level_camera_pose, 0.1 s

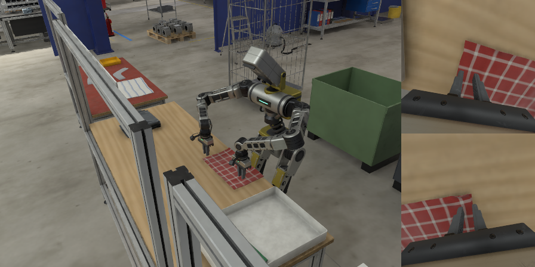R -32 1129 1657, 0 100 1, -54 -1 84, 20. L 163 1120 1401, 0 100 0, -54 0 84, 22. Base. Camera 1977, -3 51 86, 100 6 0
R492782664500600501446499584020 L541780600500600500446500584022 B500500500

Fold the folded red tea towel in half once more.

R490780665500600501451499587024 L542777603500600500452500588026
